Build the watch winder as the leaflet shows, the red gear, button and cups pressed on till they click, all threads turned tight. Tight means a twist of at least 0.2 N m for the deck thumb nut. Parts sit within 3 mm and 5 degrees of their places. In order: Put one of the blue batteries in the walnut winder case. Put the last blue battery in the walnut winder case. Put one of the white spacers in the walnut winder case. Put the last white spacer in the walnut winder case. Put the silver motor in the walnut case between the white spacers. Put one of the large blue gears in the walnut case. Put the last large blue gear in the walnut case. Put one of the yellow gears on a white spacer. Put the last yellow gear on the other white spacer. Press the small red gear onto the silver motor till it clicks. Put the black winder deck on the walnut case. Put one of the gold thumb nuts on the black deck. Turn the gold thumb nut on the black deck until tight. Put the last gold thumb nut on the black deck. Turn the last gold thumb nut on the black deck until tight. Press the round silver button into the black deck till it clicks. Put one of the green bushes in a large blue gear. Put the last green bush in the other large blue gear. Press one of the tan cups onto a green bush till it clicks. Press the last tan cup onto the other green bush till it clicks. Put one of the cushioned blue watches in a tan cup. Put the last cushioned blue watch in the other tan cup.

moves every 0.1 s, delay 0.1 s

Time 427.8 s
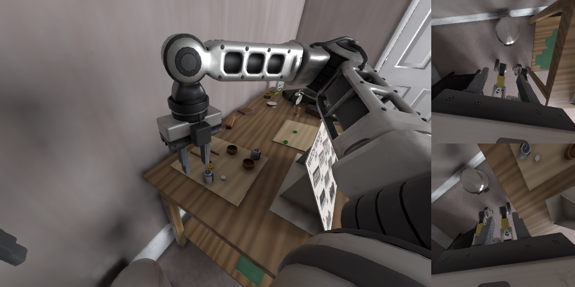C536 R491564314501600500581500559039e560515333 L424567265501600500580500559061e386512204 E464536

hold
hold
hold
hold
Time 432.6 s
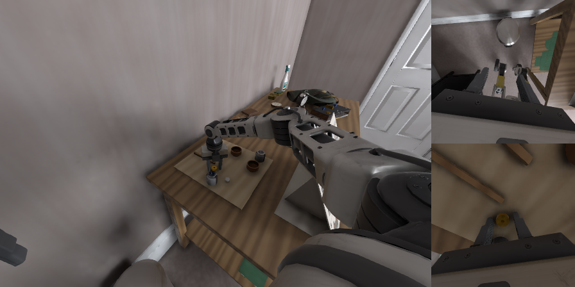C536 R501633380500600500598500518042e550550336 L424567265500600500580500560061e385512204 E464536

R500500500500500500460
R500500500500500500460
R500500500500500500474
hold
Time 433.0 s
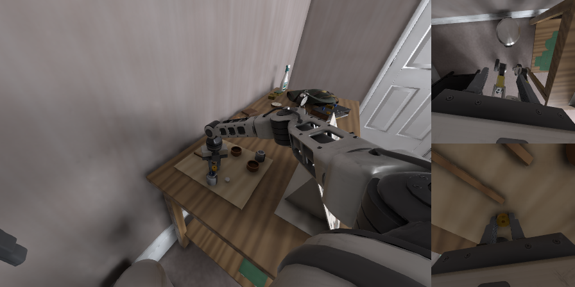C536 R500633380500600500598500518026e550550336 L424567265500600500580500560061e385512204 E464536

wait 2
R500492500
R500482498e506487502
R499469492e512480503
R497461483e517477502
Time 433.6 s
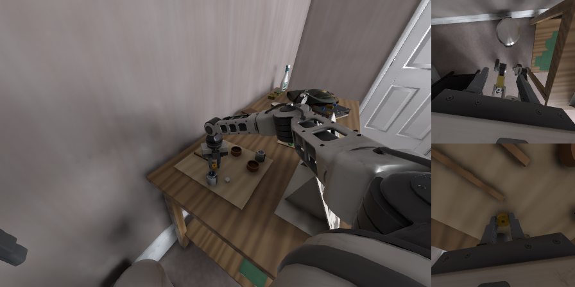C536 R500628380500600500598500518026e551547336 L424567265500600500580500560061e385512204 E464536

R496459473500499499500
R495461465500498499500
R494462461500498500500
R494463460499498500500
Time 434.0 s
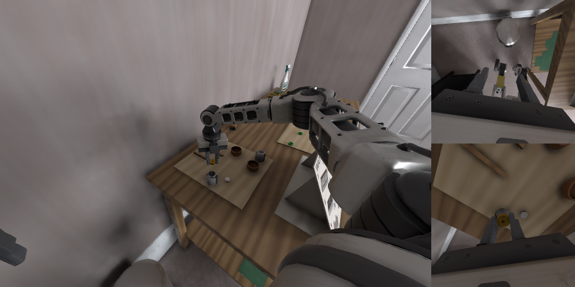C536 R498611367500600501598499520026e560538336 L424567265500600500580500560061e385512204 E464536

R494464460499498500500
R494464460499498500500
R493464460e504483498
R493464460500498500500
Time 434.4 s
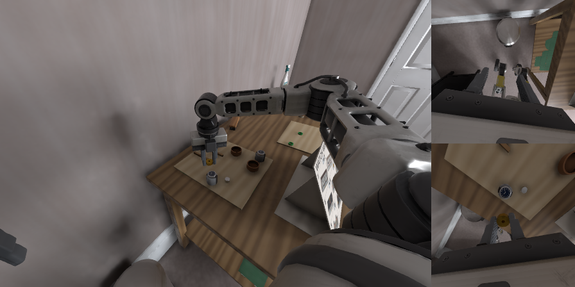C536 R496595350500600501597500523026e566532335 L424567265500600500580500560061e385512204 E464536

R493464460
R494464460499498499500
R494464460499498499500
R493464460499498500500
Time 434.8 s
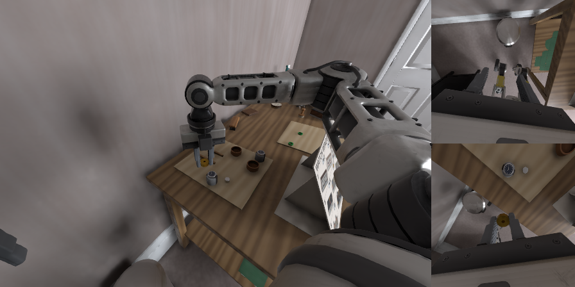C536 R493580333500600501597499525026e566525334 L424567265500600500580500560061e385512204 E464536

R493465461
R494467464500499500500
R496475473500499500500
R497484483499499500500e493487498
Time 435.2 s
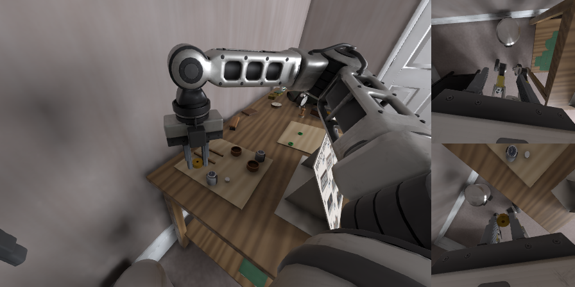C536 R491565317500600501596500527026e561518334 L424567265500600500580500560061e385512204 E464536

R499493492
hold
R500500500
hold
hold
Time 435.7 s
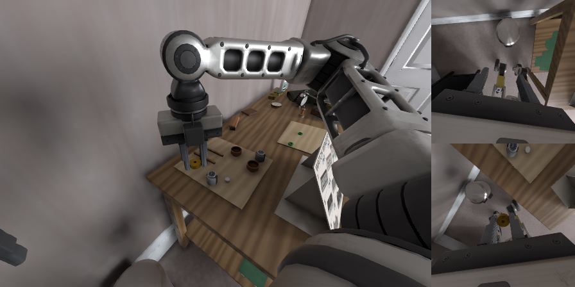C536 R491563314500600500596500528026e559515334 L424567265500600500580500560061e385512204 E464536

B500500495
B500500487
R500500500 B500500477
B500500468
B500500459
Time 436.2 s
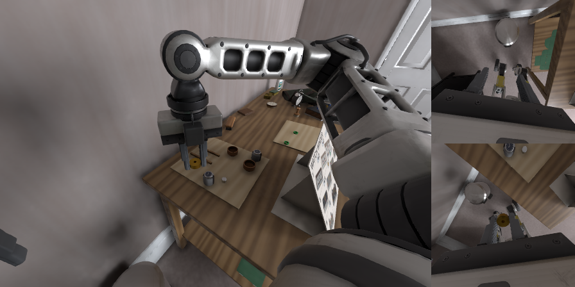C536 R491563314500600500596500528026e560515334 L424567265500600500580500560061e385512204 E464536

R501500500 L501500501 B500500450
B500500443
B500500437
B500500431
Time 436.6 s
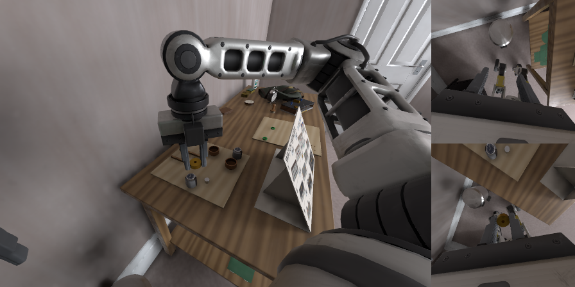C536 R491563314500600500596500528026e560515334 L425567265500600500580500560061e385512205 E464536

B500500426
B500500423
B500500420
R501499500 L500500500 B500500418
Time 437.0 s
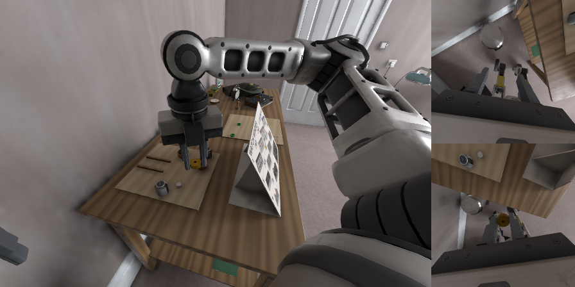C536 R491563314500600500596500528026e560515333 L425567265500600500580500560061e385512205 E464536

B500500418
B500500419
B500500421
B500500424
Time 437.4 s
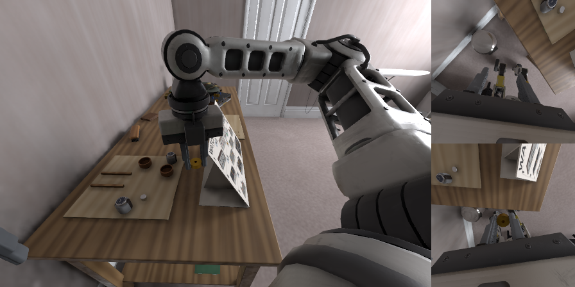C536 R491562314500600500596500528026e560515333 L425567266500600500580500560061e385512205 E464536

B500500429
B500500434
R499500500 B500500440
B500500447
